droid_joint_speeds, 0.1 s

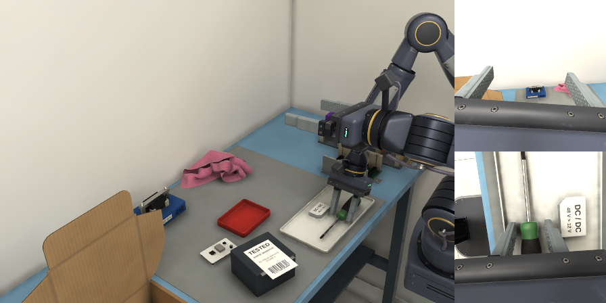R joints -29 55 -4 109 13 16 104, 388 59 22, 0 35 -94, 100 0 0, 42. L joints -2 -53 -21 125 20 24 115, 305 384 501, 100 -1 -7, -2 -99 -16, 110. Torso joints 579. Base. Camera -150 1122 939, 57 -64 -52, -76 -65 -5

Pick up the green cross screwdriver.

[0.01, 0.01, 0.00, -0.01, 0.00, 0.00, 0.00, 0.61, 0.00, 0.00, 0.00, 0.00, 0.00, 0.00, 0.00, 0.00, 0.000, 0.000, 0.000, 0.00]
